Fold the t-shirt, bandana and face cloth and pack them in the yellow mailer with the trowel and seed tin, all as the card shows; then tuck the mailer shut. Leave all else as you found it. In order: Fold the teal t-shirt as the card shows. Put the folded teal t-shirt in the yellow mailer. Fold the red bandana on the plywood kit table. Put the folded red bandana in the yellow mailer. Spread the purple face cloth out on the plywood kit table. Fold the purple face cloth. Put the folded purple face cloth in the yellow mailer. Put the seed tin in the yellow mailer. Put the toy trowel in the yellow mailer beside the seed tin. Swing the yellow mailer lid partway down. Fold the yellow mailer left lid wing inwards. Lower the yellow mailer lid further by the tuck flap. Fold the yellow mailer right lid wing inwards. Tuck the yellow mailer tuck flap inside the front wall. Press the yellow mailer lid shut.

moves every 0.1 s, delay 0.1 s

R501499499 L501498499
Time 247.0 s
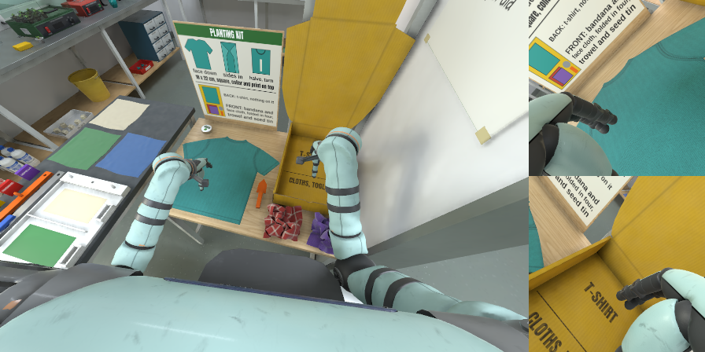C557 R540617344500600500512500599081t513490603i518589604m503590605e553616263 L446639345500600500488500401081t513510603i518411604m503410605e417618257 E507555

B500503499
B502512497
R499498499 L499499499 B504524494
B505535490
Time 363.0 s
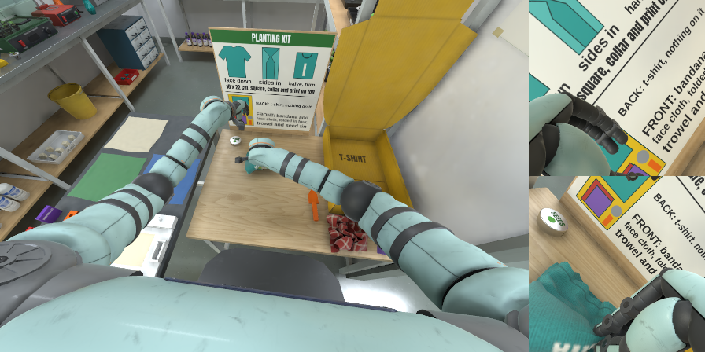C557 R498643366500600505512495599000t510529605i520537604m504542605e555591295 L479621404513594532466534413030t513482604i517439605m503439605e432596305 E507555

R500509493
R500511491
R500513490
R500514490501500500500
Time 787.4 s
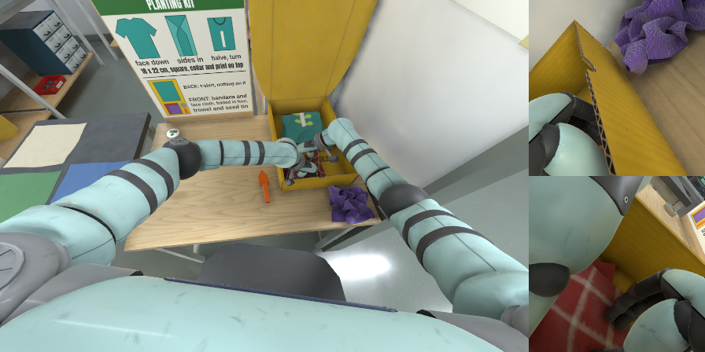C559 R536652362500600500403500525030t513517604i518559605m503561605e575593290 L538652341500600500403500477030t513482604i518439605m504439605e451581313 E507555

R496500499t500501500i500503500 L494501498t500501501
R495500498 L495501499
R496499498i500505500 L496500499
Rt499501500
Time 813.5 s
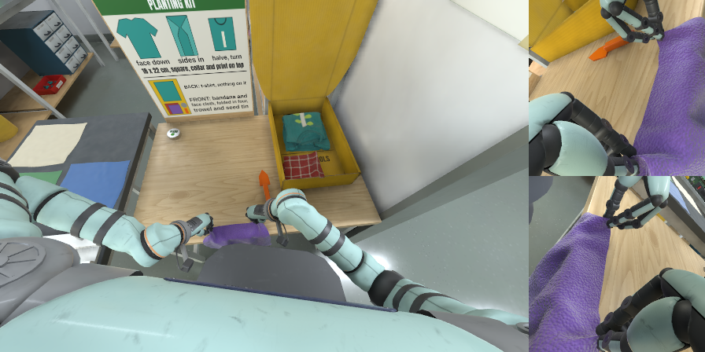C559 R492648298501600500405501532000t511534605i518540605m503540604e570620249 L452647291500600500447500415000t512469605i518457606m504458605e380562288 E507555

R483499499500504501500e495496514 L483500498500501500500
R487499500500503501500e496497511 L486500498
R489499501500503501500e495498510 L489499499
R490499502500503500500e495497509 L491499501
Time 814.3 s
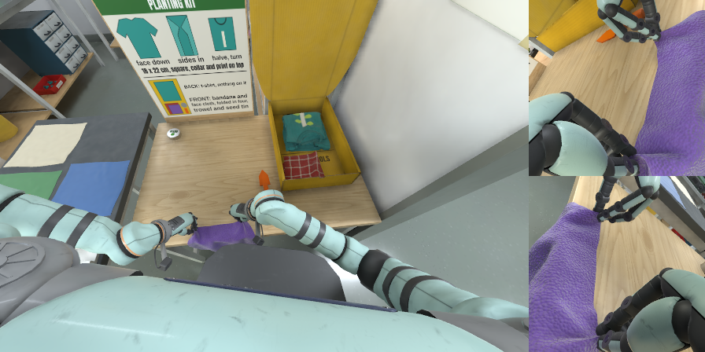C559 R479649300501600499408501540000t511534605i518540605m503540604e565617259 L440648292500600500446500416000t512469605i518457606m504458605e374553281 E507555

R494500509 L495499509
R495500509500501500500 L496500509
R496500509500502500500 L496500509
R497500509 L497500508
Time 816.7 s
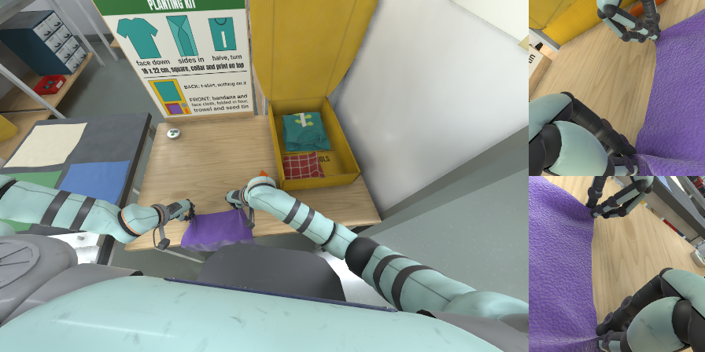C559 R475650312501600499411501546000t511534605i518540605m503540604e558614266 L435649304500600500447500416000t512469605i518457606m504458605e375549282 E507555

R499499514501503500500 L499499514
R499499515500503500500 L499499516
R499499516500503500500 L498499518e505497509
R499499518501503500500 L499499519
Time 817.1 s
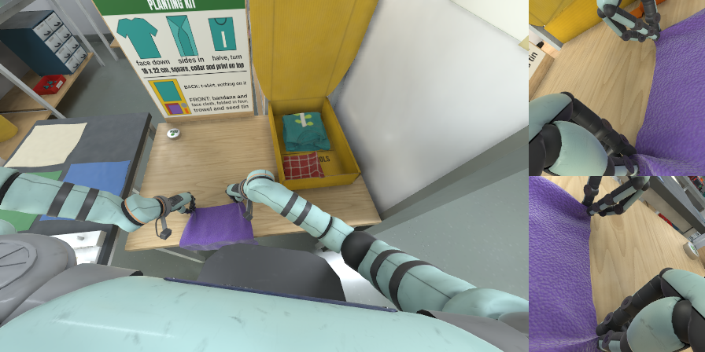C559 R474651319501600499413501549000t511534605i518540605m503540604e556612269 L434650311501600500447500415000t512469605i518457606m504458605e376548284 E507555

R499499520501503501500 L499499519
R499499520500504501500 L498499520
R499499519500504500500e494489515 L498499521
R498499520501503500500e497485520 L499499522
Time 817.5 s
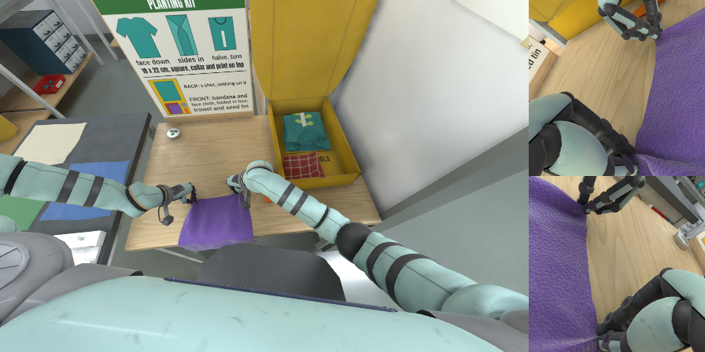C559 R474651326500600500415500553000t511534605i518540605m503540604e553609273 L434650318501600500447500415000t512469605i518457606m504458605e378547287 E507555

R499499520501504500500e498483522 L499499521
R499499520500504500500e497483520 L499499520
R499499520500503500500e495483519 L498499520
R499499518500503500500e495483518 L499500519
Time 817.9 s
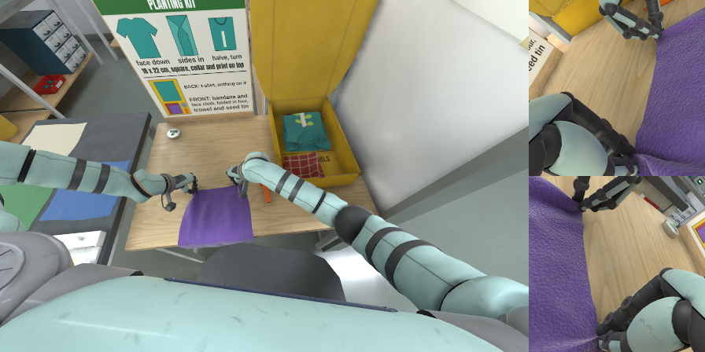C559 R473651337501600500419501558000t511534605i518540605m503540604e552602282 L433650330501600500447500415000t512469605i518457606m504458605e381547291 E507555

R499498517501503500500e494482516 L499500518501500501500
R499498516501503501500e493483514 L499499516
R500499514500503501500e492484512 L499499515
R500499512500503500500e491486510 L499499513
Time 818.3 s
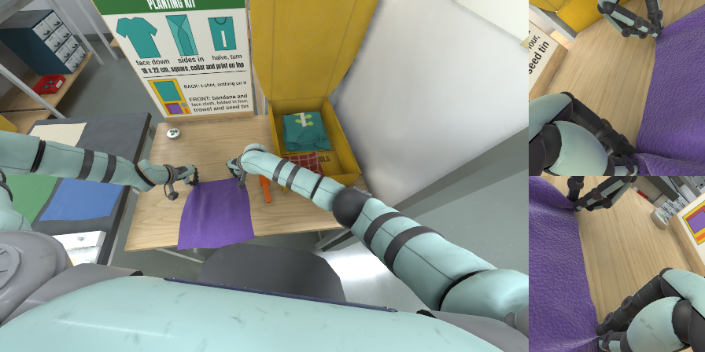C559 R472652345500600500421500562000t511534605i518540605m503540604e550595289 L432651338500600500446500416000t512469605i518457606m504458605e383547295 E507555

R499498510e491489507 L500499511
R500498508500501500500e492491505 L500499509
R501498506500502500500e493492504 L500498507
R500498503e495494503 L500498503
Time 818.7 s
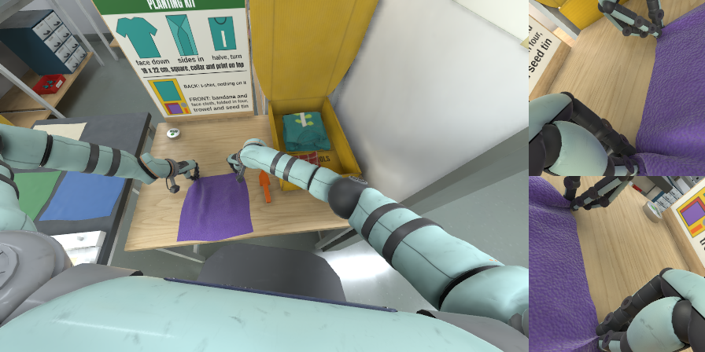C559 R471652350501600499423501564000t511534605i518540605m503540604e546590293 L431651344500600500446500416000t512469605i518457606m504458605e385547297 E507555

Re497498501 L501499500
R501498499
hold
hold
hold
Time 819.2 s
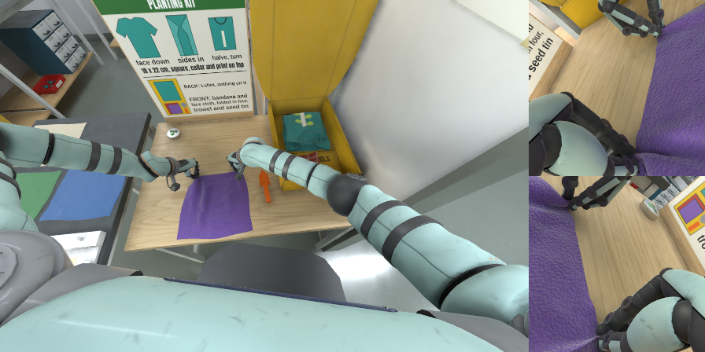C559 R471652351500600499424501565000t511534605i518540605m503540604e545588293 L431651345500600501446500416000t512469605i518457606m504458605e386548298 E507555

hold
L502499499
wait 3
R501499499 L501499499
R501500499 L501500499
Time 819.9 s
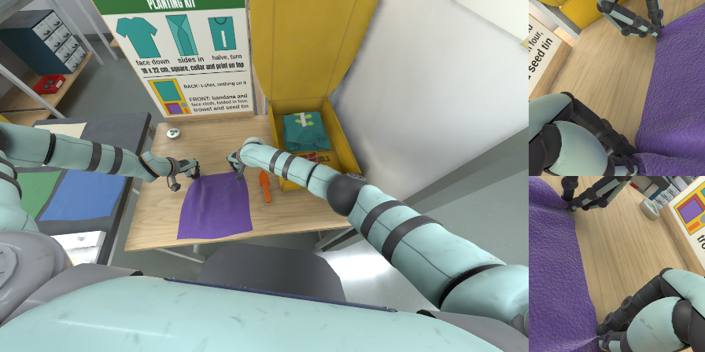C559 R471652351500600499424501565000t511534605i518540605m503540604e545588293 L431651345500600501446500416000t512469605i518457606m504458605e386548298 E507555

R501501499e498495503 L501501499
R501501498e498494504 L501501499
hold
R501500499
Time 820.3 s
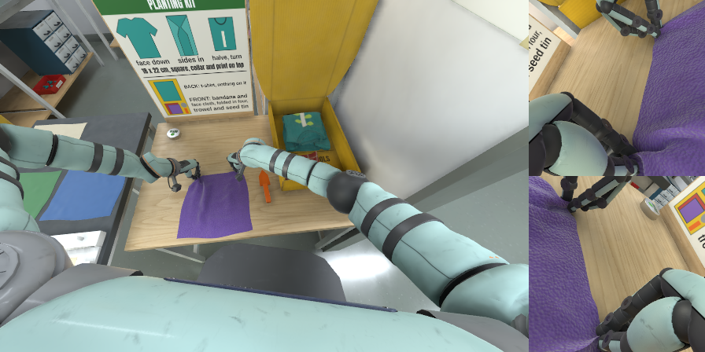C559 R471653352500600500424501565000t511534605i518540605m503540604e545587295 L432652345500600501446500416000t512468605i518457606m504458605e386549298 E507555

hold
hold
R503500501501500501500i499493497 L499501500501500499500
R505501502502500502500t502505498i499500499m500505500e505499502 L498501501502500498500t501494498i500502499m499497500
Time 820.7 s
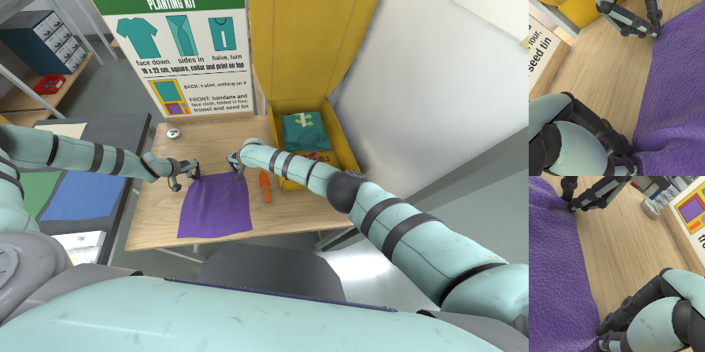C559 R471653352500600500424501565000t511534605i518540605m503540604e545587295 L431652345500600501446500416000t512468605i518457606m504459605e386549298 E507555

R504501502503500503500t502491500i500514502m499515502e506498503 L497501501503500498500t500507499i500489500m499487500
R503500501503500503500t502482500i500522501m499521501e506499502 L497501502503500498500t500516499i500482500m500483500
R503499501502500503500t503481500i500523500m501514500 L497500503503500498500t500518500i500481499m500481500
R504499501502500503500t502482500i499521498m501511500 L497499503504500498500t500518500m500488500
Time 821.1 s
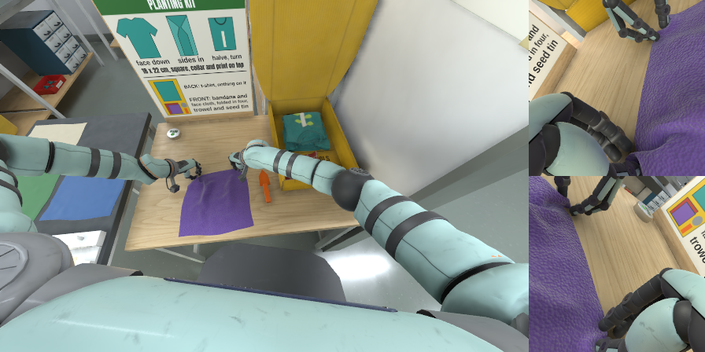C559 R472653353496600504424495565016t512525604i518551607m502556605e548586296 L430653346503600505446506416017t513475604i518445606m504445605e383552295 E507555

R504500500502500503500t501486499i499512497 L497499503504500498500t500514500
R504499499502500503500i500503499 L496499502503500498500t499512500i500498500
R503499500503500503500t500492500i501498501 L497499502503500498500
R503499500503500503500 L498499503504500498500
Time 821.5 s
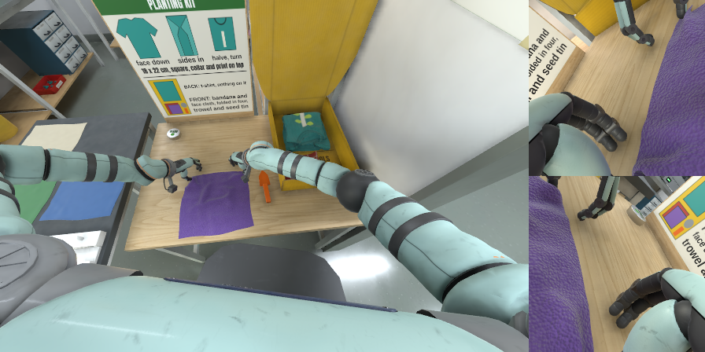C559 R473652354492599507424489565041t514512603i517566604m503563605e551587296 L429652348506599509447511416039t514488604i518436605m503436605e381555291 E507555

R503499501502500502500i500498501 L497499503t498503500
R503500501502500502500t499498501 L497499503503500499500t498501500
R503500501t498500501 L497499504t498499501
R504500501t498501501 L497499503t498497501
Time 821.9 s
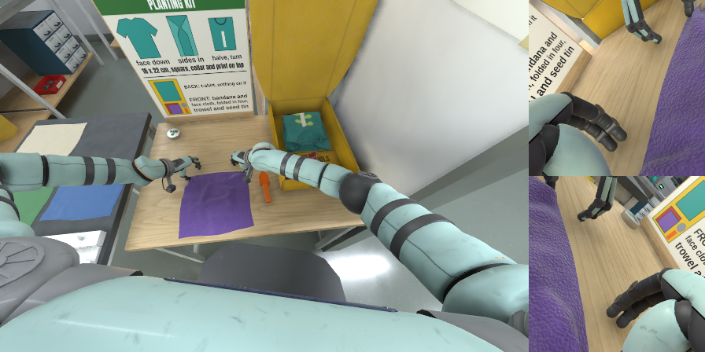C559 R474652355489599509425485564042t515510604i518564606m503563605e553589295 L428652350508599513447515417043t513491604i518436605m503436605e379558288 E507555

R505500501t497502501 L498500503t498497501
R505500500t497502501 L497500502t498496500
R505501500t497502501 L496500501t499496500
R505501500t497501500 L496500501t499497500
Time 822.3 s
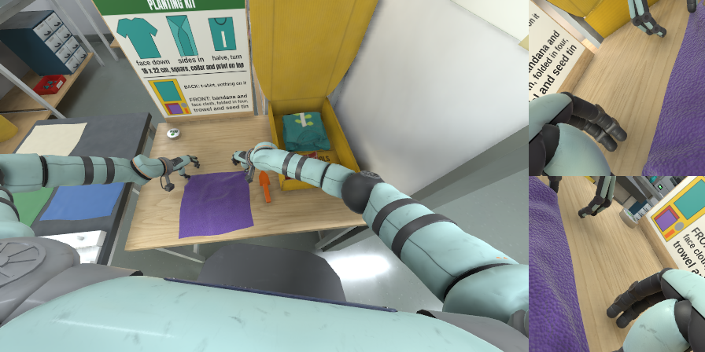C559 R475652355488599510425485564038t514513605i518564606m503563605e554589295 L426652351508599513447515417039t513487605i518436605m503436605e379558288 E507555

Rt497501500 Lt499498500
hold
hold
R502499499 L501498500
R502497499t497498500 L501496500500500500500
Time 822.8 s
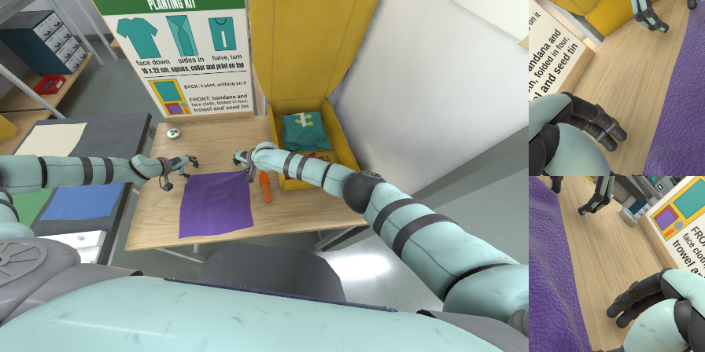C559 R476652355489599510425485564035t513516605i518564606m503563605e555589295 L425652351508599513447516417036t513484604i518436605m503436605e379559287 E507555

R501495499500500500500t498498499 L501495499
R501494498t500499499 L501493499
R502493496500501500500t502500500 L501492498t501501500
R501492495499501499500 L501492498499500501500
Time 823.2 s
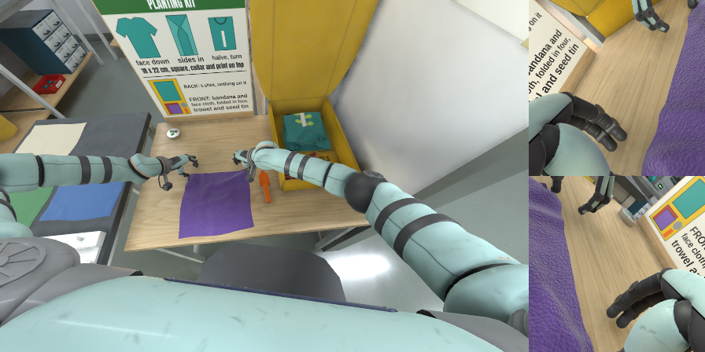C559 R476651355489599510425485564037t511515604i518564606m503563605e556588295 L425651351508599513447515417036t512484604i518436605m503436605e379557286 E507555

R501493495499501499500 L501493498
R501493495499503499500 L501493497499498501500
R502494492498505499500 L502493494498495501500
R502494489498507498500 L502493489497493501500
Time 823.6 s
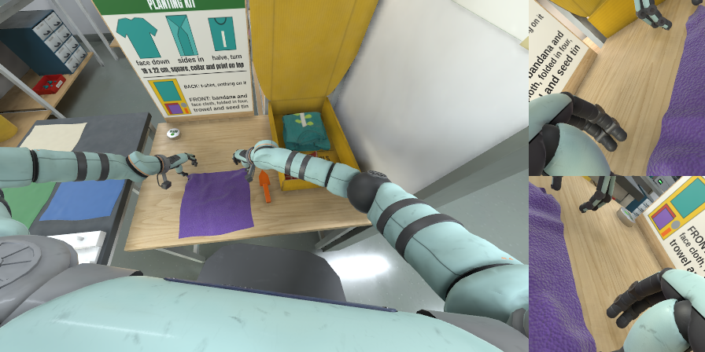C559 R476648353491599508427487567036t512515605i518564606m503563605e558589295 L425648350507599512448514416037t513485604i518436605m503436605e379553288 E507555

R503493486498508498500 L501493484497492501500e501485503
R503493484498509498500 L501493479497492501500e500486501
R502495481498509498500 L502493476497492502500
R502495480498509498500 L502495475497492502500
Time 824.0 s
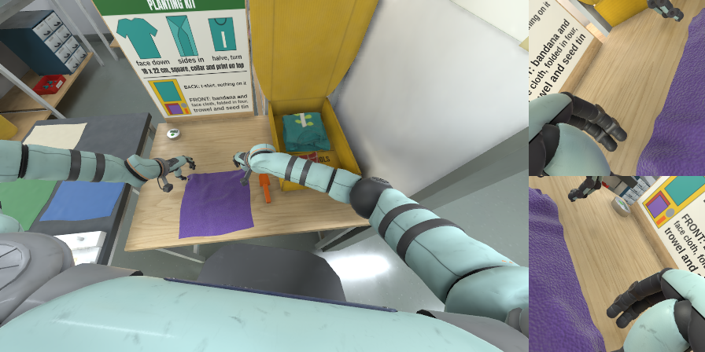C559 R478646348494600506435492576036t512515605i518564606m503563605e560592292 L426646344505600508458509410037t513485604i518436605m503436605e379547289 E507555

R503495481498509498500 L502496476497491502500
R503497482498509498500 L502497477497491501500
R502499483498509498500 L502498479497493501500
R502499485498508499500 L502499482498494501500
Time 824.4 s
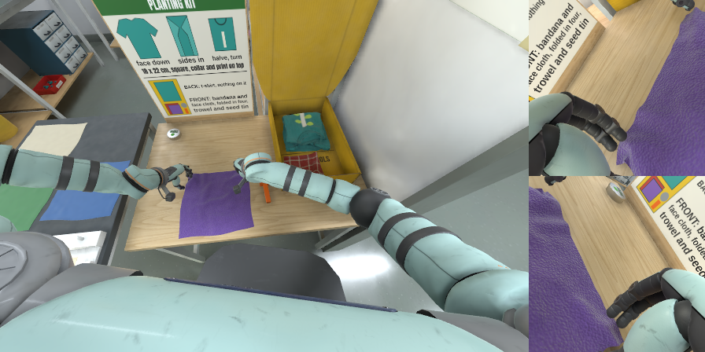C559 R479645340498600503446496584036t512515605i518564606m503563605e560597288 L426645333501600504471504405037t513485604i518436605m503436605e377545287 E507555

R502501486499507499500 L502500483499494500500
R502502486499506499500 L502501484499494500500
R502502486499506500500 L502502485499495500500
R502502487499506500500e499506494 L503502486499495500500
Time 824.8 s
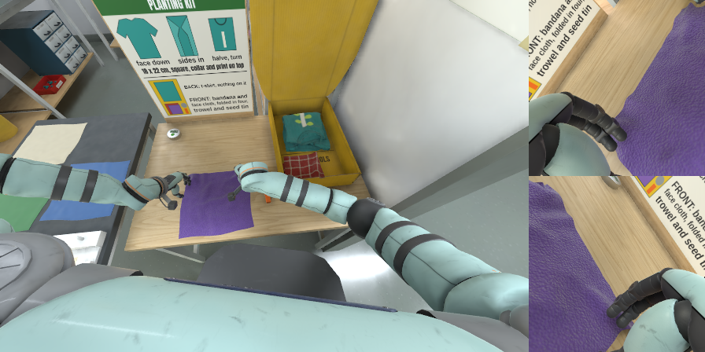C559 R479646334499600502455498589036t512515605i518564606m503563605e559601284 L426645327501600502479502402037t513485604i518436605m503436605e376546285 E507555

R502503489499506499500 L502503487499495500500
R502503491499505500500 L502503489499496500500e502504503
R501503491500504500500 L502503490499496501500
R502503492500504499500 L502503491500496501500
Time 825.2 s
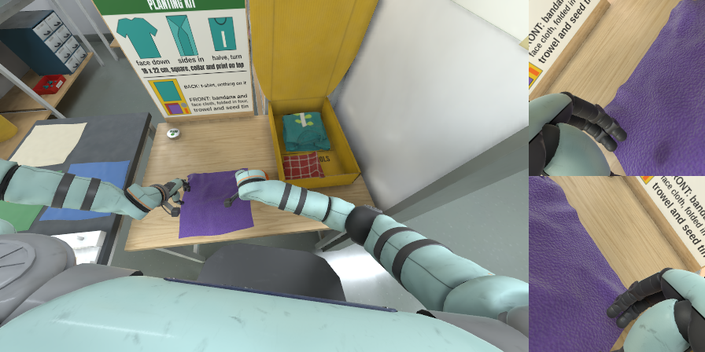C559 R480647329500600500464500593036t512515605i518564606m503563605e559604281 L427647321501600501487501401037t513485604i518436605m503436605e376548285 E507555

R502502493499503500500 L501502492500497500500
R501501494499502500500 L501501494499498500500
R500501497500502500500 L501500496
hold
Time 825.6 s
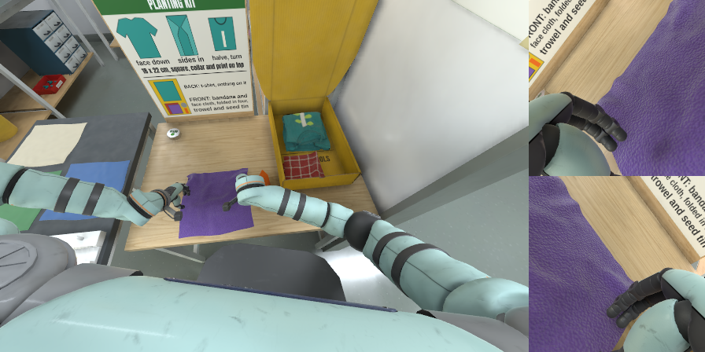C559 R480649326500600499469501595036t512515605i518564606m503563605e558606278 L427648318500600500492500400037t513485604i518436605m503436605e376550285 E507555

R501498499
hold
R501499499 L501499499
R501501499 L501500500
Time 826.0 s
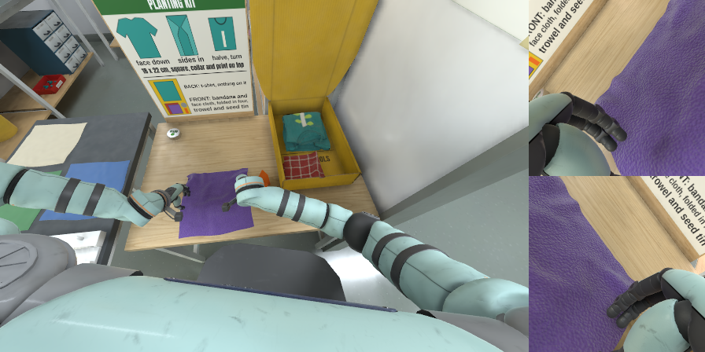C559 R480649326500600499470501595036t512515605i518564606m503563605e558606278 L427649317500600499492499400037t513485604i518436605m503436605e376550285 E507555

R501502499 L501502502
R501503499 L500504502
R500504499 L500505501
R500504499 L501504500
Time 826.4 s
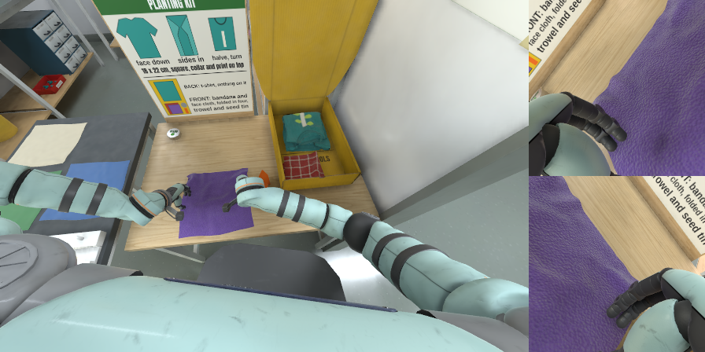C559 R480651326500600499470501595036t512515605i518564606m503563605e558607278 L427650318500600499492499400037t513485604i518436605m503436605e377551286 E507555

R501503499 L501502499
L501501499
hold
hold
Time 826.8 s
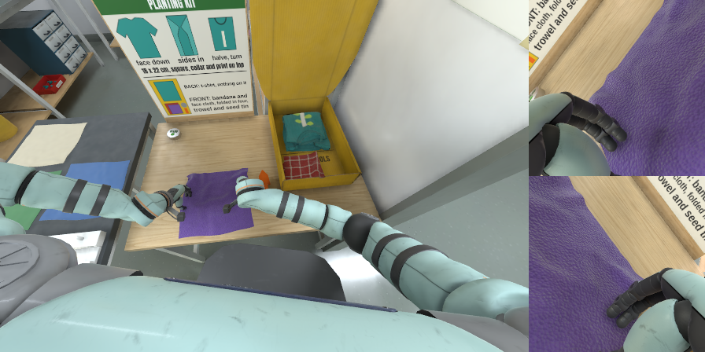C559 R480652326500600499470501595036t512515605i518564606m503563605e558607277 L427652318500600499492499400037t513485604i518436605m503436605e377553286 E507555

L500498499
hold
R500500499 L501499499
R501501499 L501500499
R501501499 L501501499
L501501499
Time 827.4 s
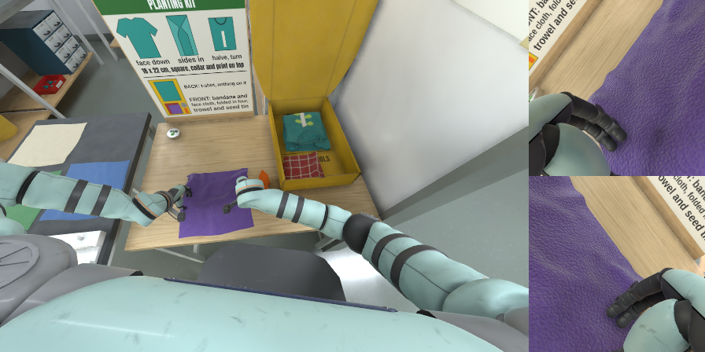C559 R480653326500600499470501595036t512515605i518563606m503563605e558607277 L427653318500600499492499400037t513485604i518436605m503436605e377553286 E507555

L500501499
R501501499
Lt500499500m500500501
hold
Rt500501499
Ri500500499m501501500
L501501499i500500501
R501501499
Ri500501500 Li500501501m500500501
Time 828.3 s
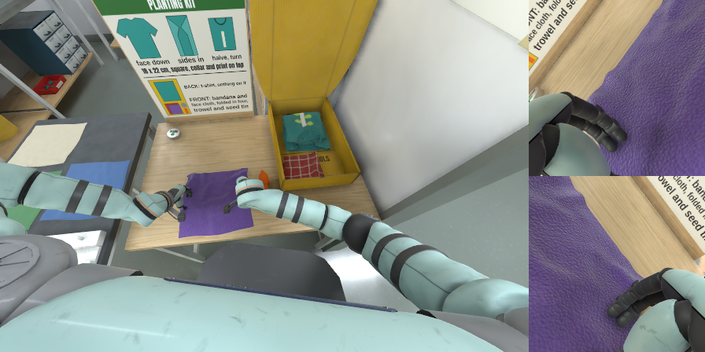C559 R480653326500600500470500595036t513516604i518564605m504564605e557607278 L427653319500600500492500400036t513485604i518437606m503437605e377553287 E507555

Rt500504501i500497501m500496501 Lt500495500i500506500m500505500
R501501499 Li500507500
Ri500496500m500496500 Lt500495500i500508499m500505500
Rt500505500i500495500m500495500 Lt500496500i500507499m500505500
Rt500506500i500495500m500495500 L500501498t500496500i500507500m500505500
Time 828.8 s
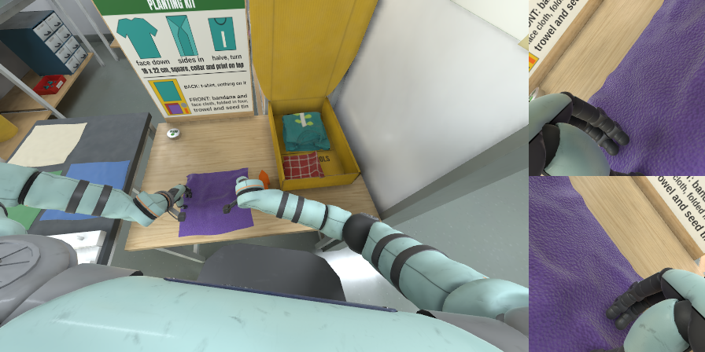C559 R480653326500600500470500595031t512518605i518561605m504560605e557607278 L427653319500600500492500400027t513481604i518442606m503441605e377553287 E507555

Ri500495500m500495500 Lt500496500i500505500m500505500
R501501500t500506500i500495500m500495500 Lt500495500i500505500m500505500
Rt500506499i500495500m500495500 Lt500495500i500506500m500505500
Rt501507499i500495500m500495500 Lt500495500i500506500m500505500
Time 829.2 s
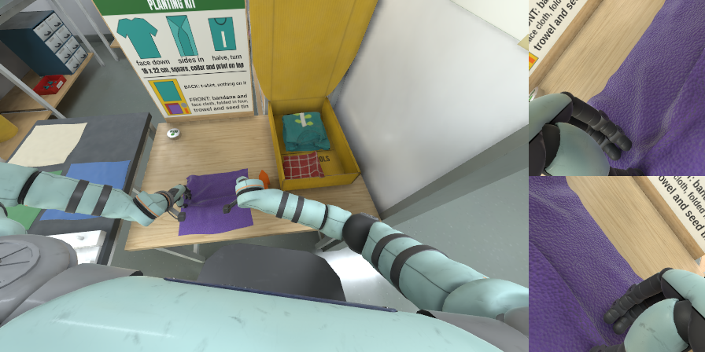C559 R480653326500600499470501595021t512522605i518555605m504555605e557607278 L427653319500600500492500400017t513478605i518448606m503447605e377553287 E507555

Rt501506500i500494500m500495500 Lt500494500i500506500m500505500
Ri500494500m500495500 Lt500494500i500507499m500505500
Rt500504500i500494500m500495500 Lt500494500i500507499m500505500
Rt500506500i500494500m500495500 Lt500494500i500507499m500505500
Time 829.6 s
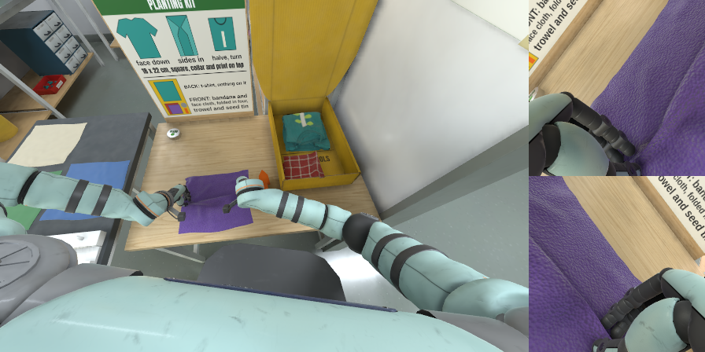C559 R480653326500600499470501595010t513527605i518550606m504549605e557607278 L427653319500600500492500400007t513473605i518454606m503453605e377553287 E507555

Rt500506500i500494500m500495500 Lt500493499i500506498m500505500
Rt500507500i500493499m500495500 Lt500497499m500506499
Rt500503499i500493498m500494500 Lt500494498i499502499m500502499
Lt501489497i499505498m500502498
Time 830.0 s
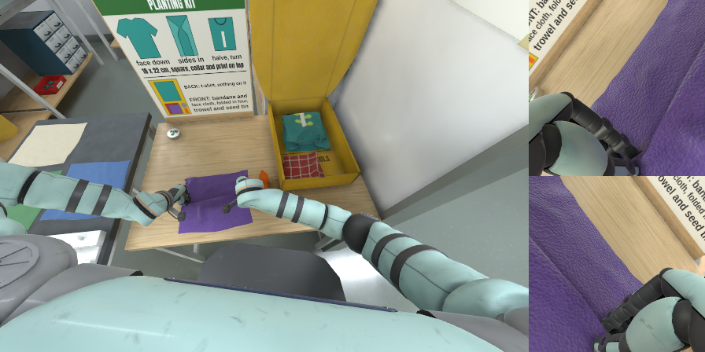C559 R480653326500600499470501595002t513530606i518544606m504545606e557607278 L427653319500600500492500400000t513470606i519458605m503458606e377553287 E507555

Rt500511497i499495498m500498498 Lt501485495i498508497m501503498
Rt500516496i499493498m500498498 Lt501485495
R502501499t501518495i499492497m500497498
Rm500496498
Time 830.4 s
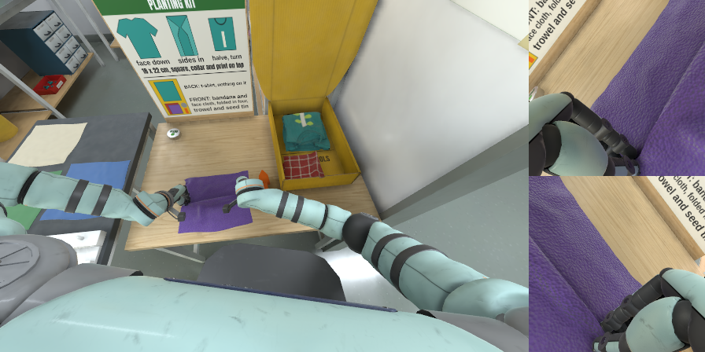C559 R480653326500600499470501595000t513530606i518542605m504543606e557607278 L427653319500600499492499400000t513469605i518458606m503457605e377553287 E507555

R501501500
Rt500517494i498491496m500495497
hold
hold
hold
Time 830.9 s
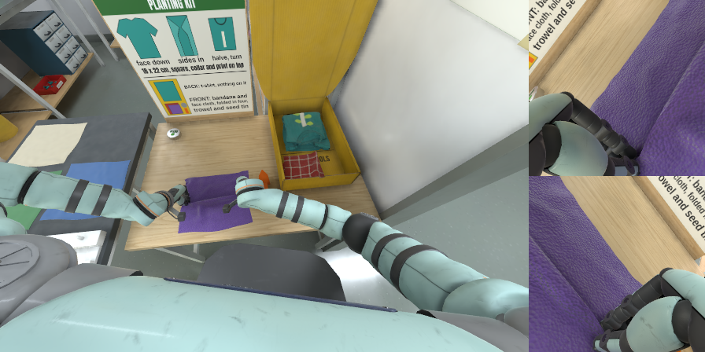C559 R480653326500600499470501595000t513531606i518542606m503543606e557607278 L427653319500600499492499400000t512469605i517458606m504458605e377553287 E507555

hold
hold
Rt501516495
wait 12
R501499500 L500498499
R501495500 L501494499
R501491499 L501491499
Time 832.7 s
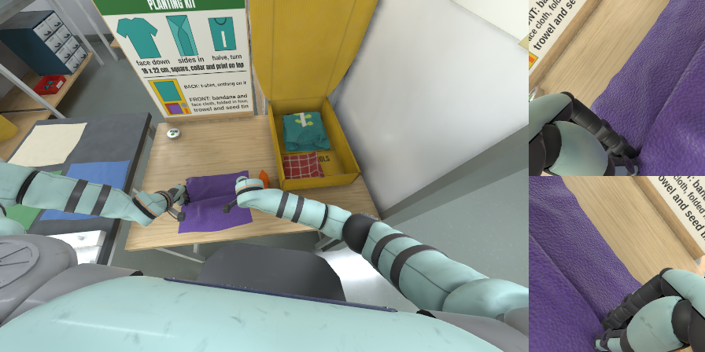C559 R480652326500600499470501595000t513532606i518543606m503544606e557607278 L427652318500600499492499400000t513469605i517457606m504458605e377553286 E507555

R502488498 L501488499
R502486498 L501486498
R501485499 L500484499
R500484499 L501483499
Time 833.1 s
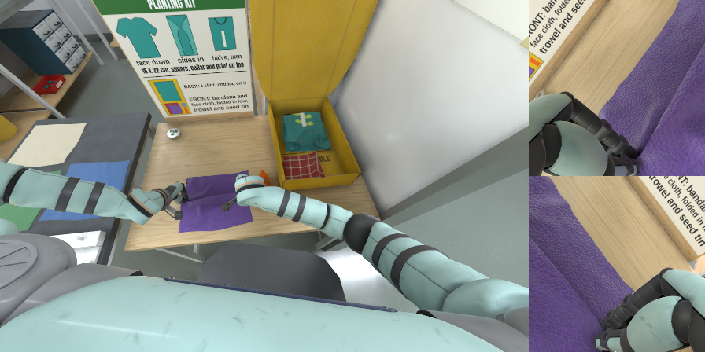C559 R480647326500600499470501595000t513533606i518543606m503543605e558607277 L427647318500600500492500400000t512468605i517457606m504459605e376550285 E507555

R500482500 L501482500
R500481501 L501480502
R500480501e498495506 L500479502
R501479501 L500479503
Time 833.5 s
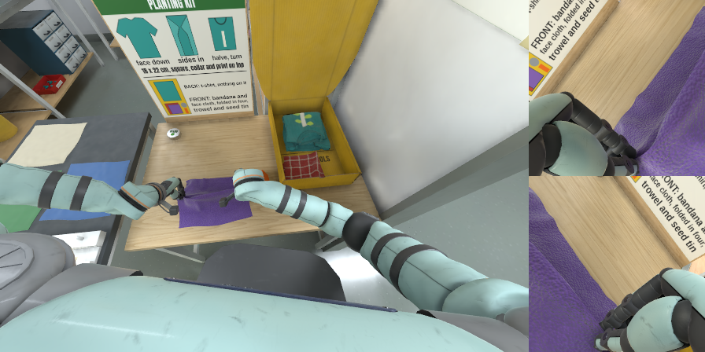C559 R480641326500600499470501595000t513533606i518543606m503543605e557606278 L427641319500600499492499400000t512468605i517457606m504459605e375544282 E507555

R501479502 L500479504
R500480502 L500480505
R499481503 L500480506
R499481505 L499481508
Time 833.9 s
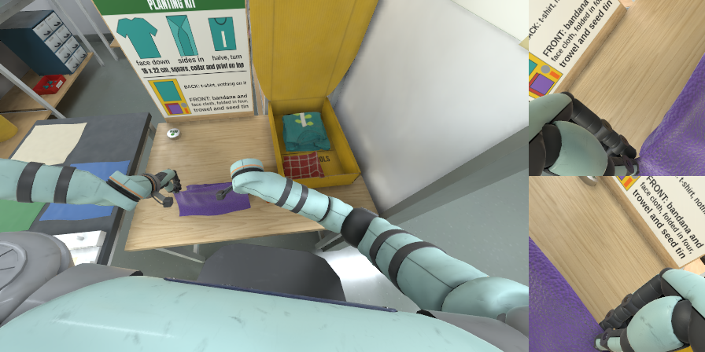C559 R480631328500600499470501595000t513533606i518543606m503543605e556605280 L427631321500600499492499400000t512468605i517457606m504459605e374538279 E507555

R499481508 L499482509
R500484510 L499484511
R499487511 L499487513
R499490512 L499491513
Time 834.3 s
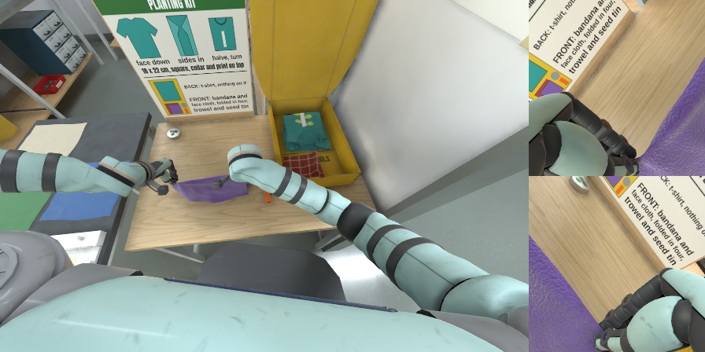C559 R479625331500600499470501595000t513533606i518543606m503543605e553602283 L426625325500600499492499400000t512468605i517457606m504459605e373533277 E507555

R500495511 L499495512e503496506
R500498510 L500498511501500500500
R500498509 L500500510
R500499508 L500500508
